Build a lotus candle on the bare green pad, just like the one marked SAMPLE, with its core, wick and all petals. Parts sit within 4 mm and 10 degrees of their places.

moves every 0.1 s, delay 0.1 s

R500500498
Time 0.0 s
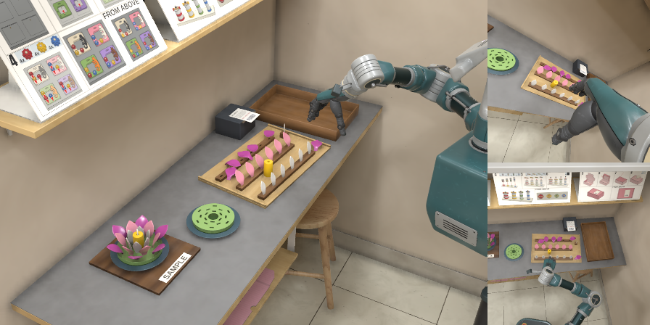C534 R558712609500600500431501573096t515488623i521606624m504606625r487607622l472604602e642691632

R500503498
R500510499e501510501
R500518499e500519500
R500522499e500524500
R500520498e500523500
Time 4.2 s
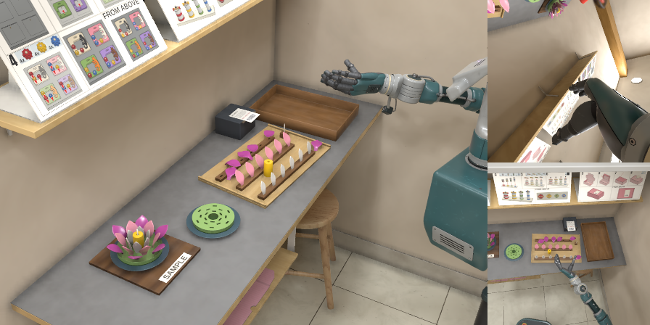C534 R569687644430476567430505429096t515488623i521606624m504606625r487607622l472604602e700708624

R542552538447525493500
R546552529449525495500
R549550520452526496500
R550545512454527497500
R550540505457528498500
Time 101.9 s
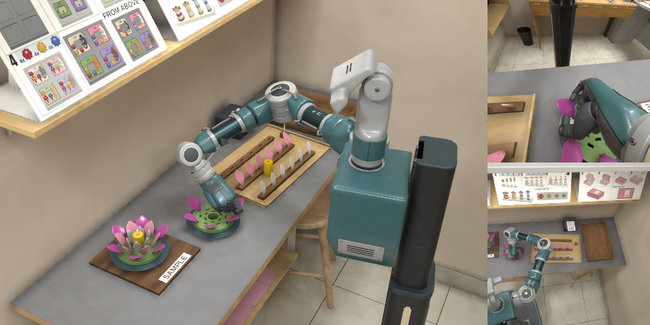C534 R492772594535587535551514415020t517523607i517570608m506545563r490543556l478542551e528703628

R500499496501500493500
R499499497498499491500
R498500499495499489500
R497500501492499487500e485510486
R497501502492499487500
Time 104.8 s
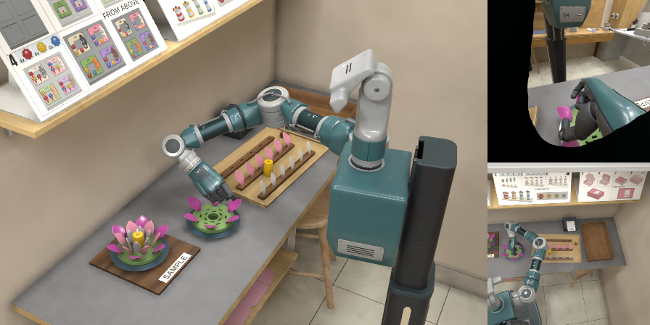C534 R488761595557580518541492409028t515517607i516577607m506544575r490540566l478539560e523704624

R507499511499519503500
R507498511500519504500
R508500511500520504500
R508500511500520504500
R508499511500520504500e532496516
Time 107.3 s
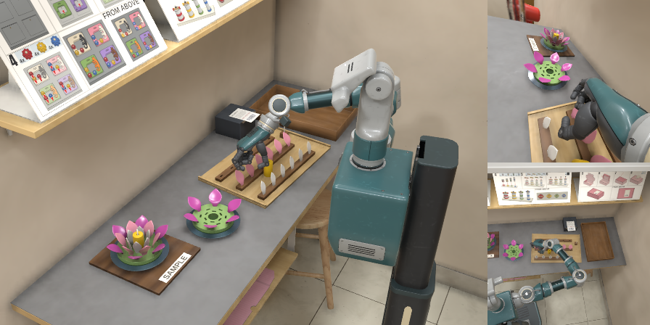C534 R505761622503596471403496477025t516519606i516575607m507544574r490540566l479539560e607702638

R508499508504519500500e522504490
R507499508504519500500
R507499509504520500500
R507499508504520499500
R507499508503520499500
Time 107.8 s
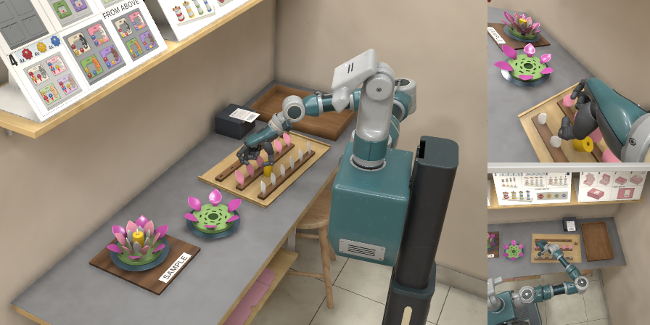C534 R508761628494597478401497512025t516519606i516575607m507544574r490540566l479539560e617703634

R507499508503520498500
R507500509503520498500
R506499508503520498500
R506499508503519498500
R507499508503519497500
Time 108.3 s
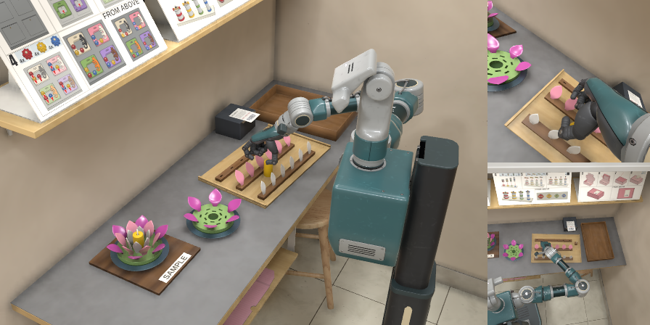C534 R512761633490599486411498546025t516519606i516575607m507544574r490540566l479539560e620702632

R507500509503520497500
R506500509503520497500
R506500509503520497500
R505500508502520497500
R506500508502520496500
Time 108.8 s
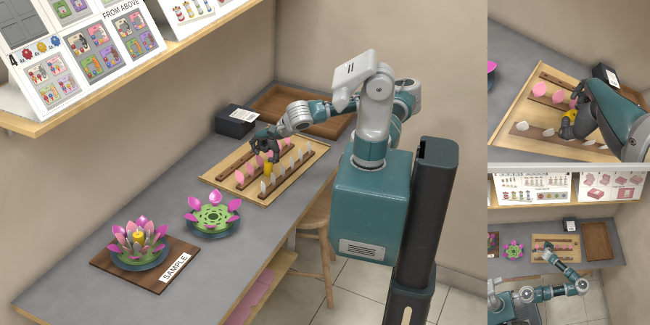C534 R515761639492600494432499574025t516519606i516575607m507544574r490540566l479539560e618702633

R506500509502519496500
R506499509501519496500
R505499508501519496500
R505499508501518496500
R504500506501514497500
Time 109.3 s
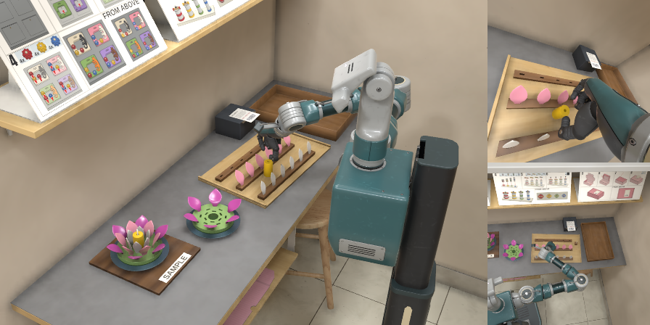C534 R518761644497600499462500592025t516519606i516575607m507544574r490540566l479539560e611702637

R503501504500509498500
R502507501500505499500
R501512499
R500510498
hold
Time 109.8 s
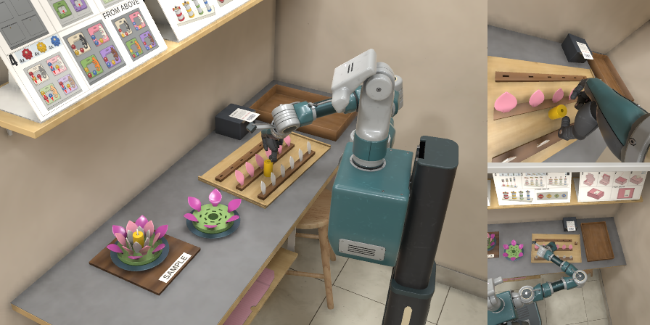C534 R520763646500600499477501597025t516519606i516575607m507544574r490540566l479539560e606702638

hold
hold
R501499499
hold
R501500500
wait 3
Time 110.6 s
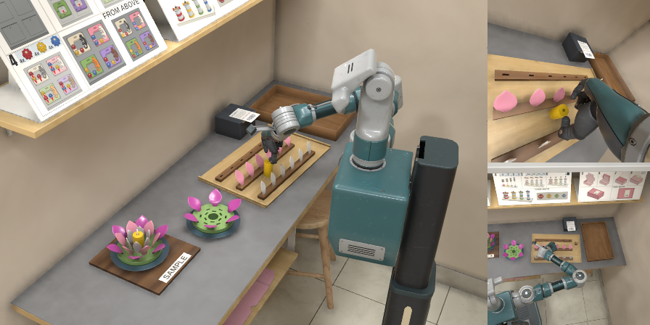C534 R520765646500600500476501597025t516519606i516575607m507544574r490540566l479539560e606702638

R501504498
R502509498
R501512499
R500513499
R500512499
R501509498
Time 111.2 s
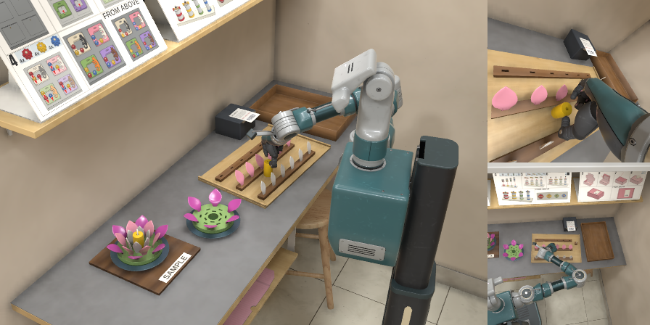C534 R520769646500600500476501597025t516519606i516575607m507544574r490540566l479539560e606702639

R501504498
hold
hold
Rt501504500i501495500
hold
hold
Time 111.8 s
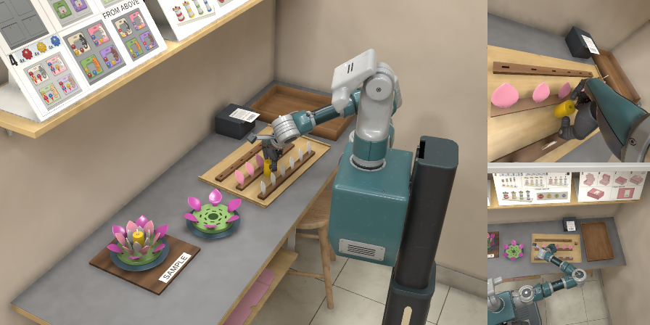C534 R520772646500600500476501597024t516520606i517574607m507544574r490540566l479539560e605702639

Rt500502500i500495500
hold
Rt500502500i500495500
Rt500503500i500495500
Rt500501500i500500501
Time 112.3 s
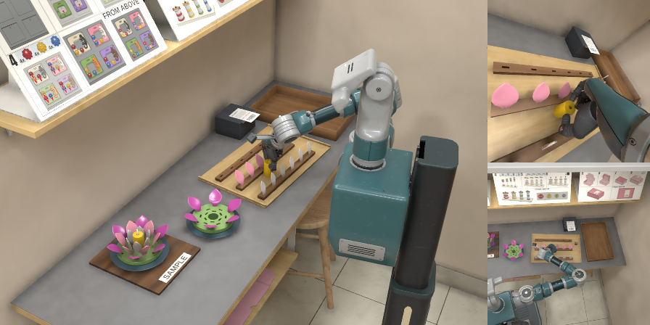C534 R520772646500600500476500597016t517524607i517566607m507544574r490540566l479539560e605702639

Rt500501499i500499499m500500499l500500499
Rt500504498i501496497m500500497r500500497l500500498
Rt500505498i501494497l501500497
Rm500500497r500500497
R500498499t500505499i501493498m500500497r500500497l501500497
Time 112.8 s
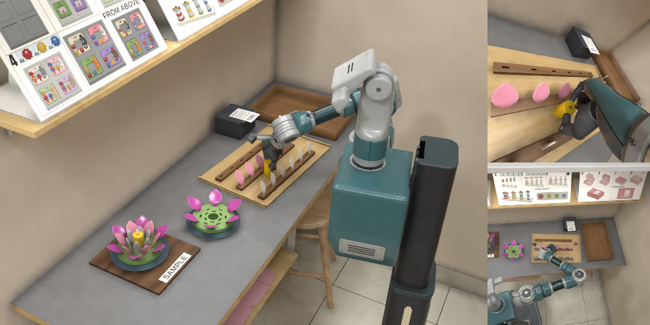C534 R520772646500600500476501597014t517526606i517566607m507544572r490540564l479539558e605702639

R501495499m500500497r500500497
R501491499m500500497r500500497l500500498
R501488499m500500497r500500497l500500498
R500486499
R500485499m500500497r500501498l500501498
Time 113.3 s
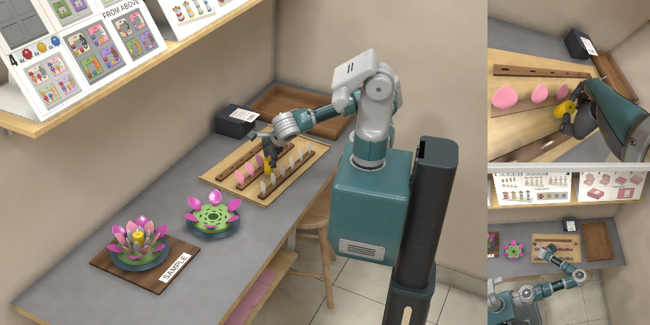C534 R520769646500600500476500597014t517526607i517566608m507544567r491539560l479539554e606702639

R501487499
hold
Rm500501498r499501499l500501499
hold
hold
Ri501492497r500501499l500501499
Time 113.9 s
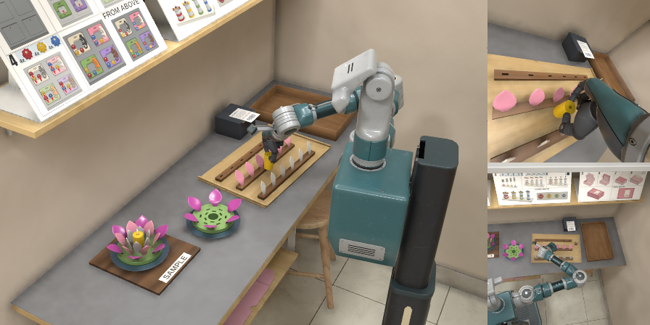C534 R520764646500600500476501597014t517526607i517566608m507545563r490541557l478541552e607701638

R499497499
R494487500501499500500
R487476502501498500500i501493497r500502499
R476471505500497500500
R465472508500496500500
R456483511500494501500
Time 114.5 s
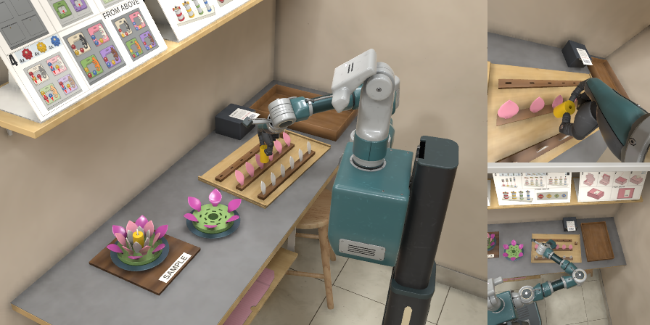C534 R515757648500600500474500597014t517526607i517566608m507545563r490543556l478542551e603701640

R452495512500494501500
R453509512500494501500
R456519511500494501500
R462529509501495501500
R467533508501496501500
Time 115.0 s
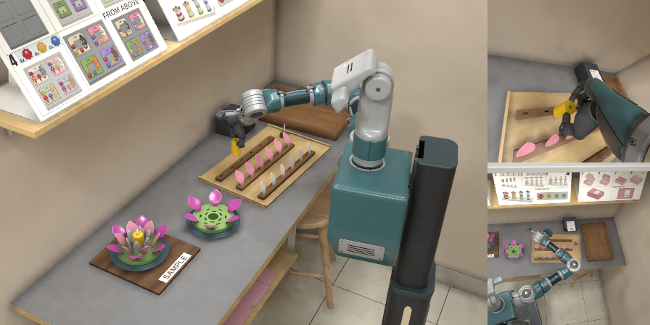C534 R491756654500600499464501593014t517526607i517566608m507545563r490543556l478542551e583702643

R478533505501497501500
R489528503e485495500
R497519500500499501500
R499508499t500503498i501494497
Rt500501499i500498499
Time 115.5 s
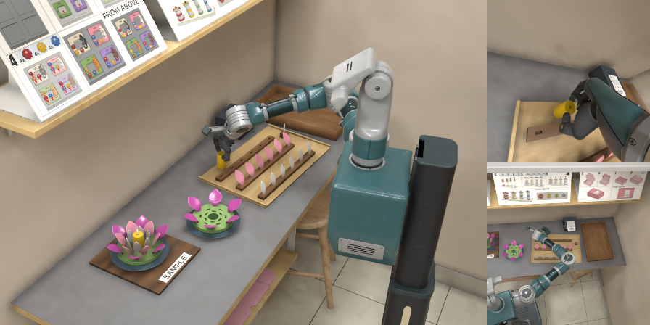C534 R480771658499600500460500592014t517526607i517566608m507545563r490543556l478542551e572702643

Rt500499500i500501500
Rt500498500i500501500
Rt500497500i500502500
Ri500502500
Rt499494500i499507500m500500502r500499501l500499501
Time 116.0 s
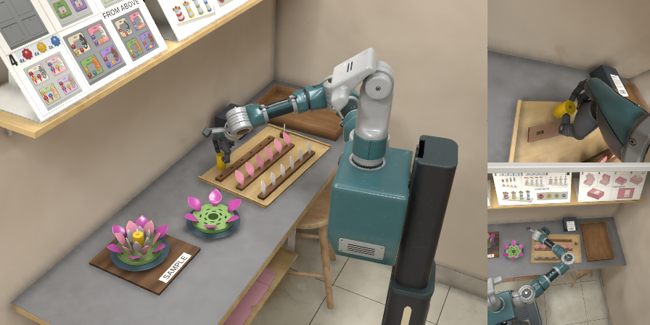C534 R480772657499600499460500591017t517524607i517568608m507545563r490543556l478542551e572703643

R501499499t499494500i499507500m500499505r500499502
Rt499496500m500500506r500498506l501498505
Ri500502499m500500506r500499504l501499504
R501497499m499500506r500499507l501498504
R501485499r500499505l500500504
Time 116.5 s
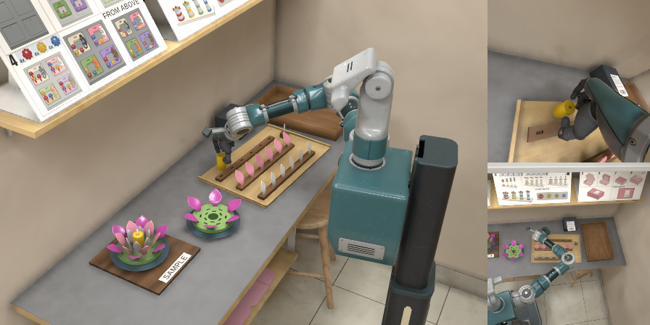C534 R481772657499600499460500591026t516518607i516575608m507544570r490541561l479540555e573703643

R501473499m500499503l500500504
R500471498l500500502
R500477498l500500501
R500487499
hold
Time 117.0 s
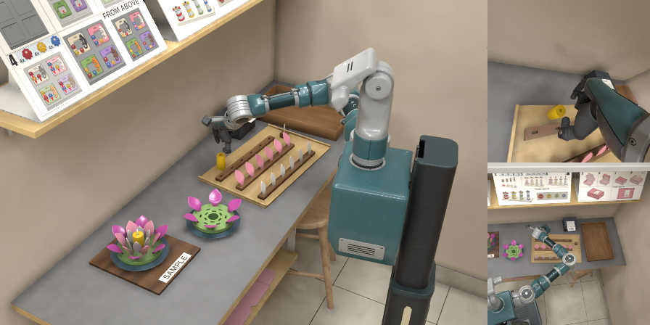C534 R480761657499600499460500591026t516518607i516575607m506543574r490540566l478539559e574701643

R501499499
hold
Ri500500501
Rt501499504i500503506m499500505
Rt501492513i501513515m499502521
Rt501481517i502524516m498523542
Rt497473511i504525509m500555544
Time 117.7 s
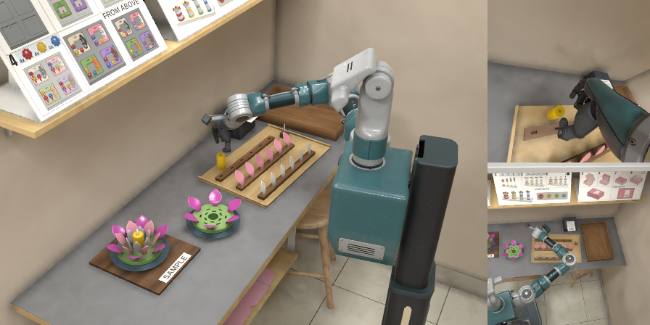C534 R481761657499600499460500591035t517514615i516584619m506543588r490540566l478539559e574701643

Rt500479504i505513503m501554529
Rt499488500i505504501m502538510
Rt500495500i504502500m501518500
hold
Rt499499500
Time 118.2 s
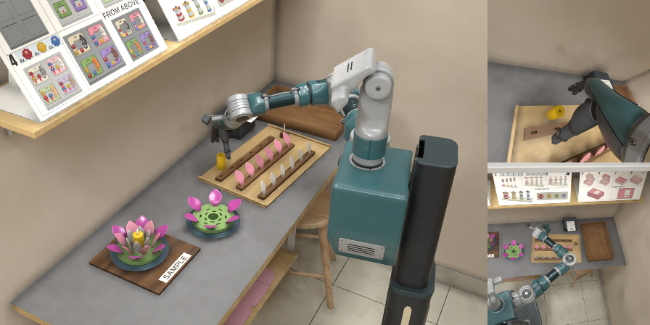C534 R481761657499600499460500591096t516488623i523604625m506604626r490540566l478539559e574701643

hold
hold
R506494495500498500500t500503501i500497501m500497500
R513490490499495499500t500508502i500492501m500491500
R525491483498491499500t500513501i500488501m500488500
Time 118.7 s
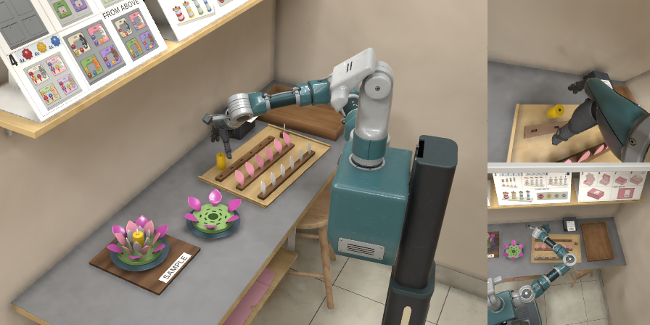C534 R482760656499600499458500591096t515489623i524604625m506604625r490540566l478539559e575701643

R535496477498487498500t500512500i500488500m500488500
R541499472497484498500t500510499i500490499m500488500
R543499470496482497500t500511500i500489500m500488500
R544500469496482496500t500514500i500488500m500488500
R544500469497482496500t500513500i500487500m500488500e547504487
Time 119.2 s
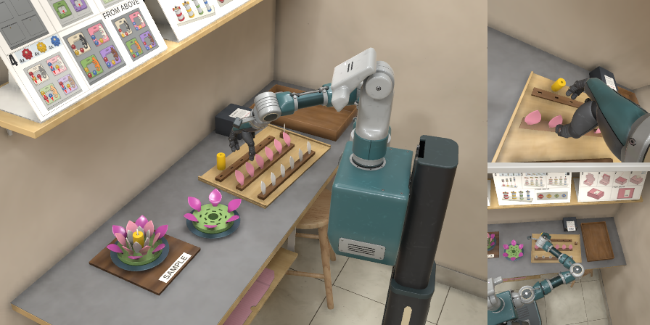C534 R501758644504600494436507577063t515507624i524585625m506585625r490540566l478539559e595701642

R542500470497483496500t500511500i500488500m500488500e544506484
R538500473497484497500t500510500i500488500m500488500e541506483
R528500480498488497500t500509500i500488500m500488500e530504486
R518501487499493498500t500509500i500494500m500495500
R509507492499497499500t500508500i500495500m500495500
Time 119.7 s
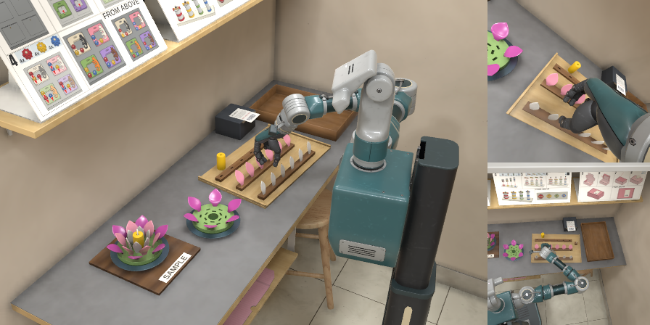C534 R519758631511599492419513557027t515524624i524566626m506566625r490540566l478539559e616703634

R504513496t500501500m500498500
R501510498t500504499i499494499m500495499r500500498l501500499
Rt500502500i500499500m500498500r500500501l501500500
Rt500504499i500498499m500499499r499500500
Rt500500501i500502500m500501500r500500501l500500501
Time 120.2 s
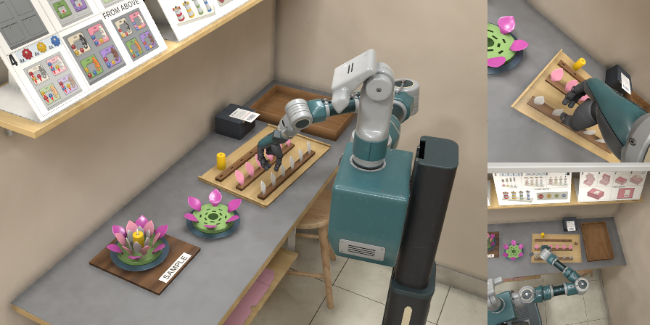C534 R521762629511599492418514556016t515530624i523561625m506562625r490540565l479539559e618703633

Rt499500500
R501503499m500500501
R501507498t500501500
R501511498500499499500
R501512497
R502513498
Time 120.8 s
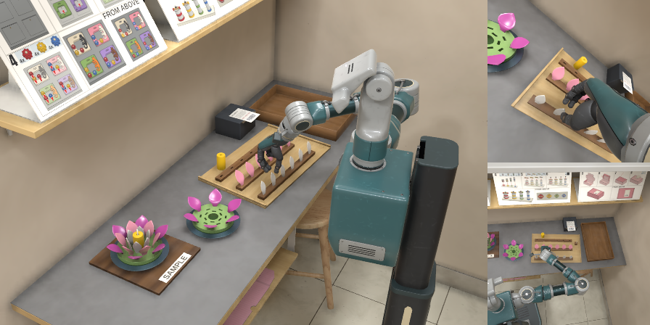C534 R521764629512599492418515556016t515531624i523562625m506562625r490540566l479539560e617703633

R502512498
R501509498
R501507498
hold
hold
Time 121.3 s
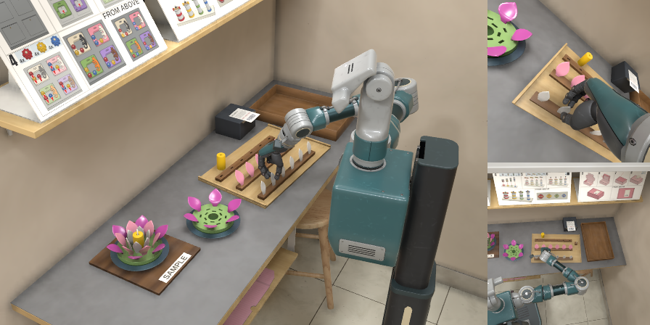C534 R522770629512599492418515555016t515532624i523562625m506562625r490540566l479539560e617702634

hold
Rt500505500i500496500m500495500
hold
Rt500505500i500496500m500494500
Rt500505500i500496500m500494500
Rt500504500i500496500m500494500
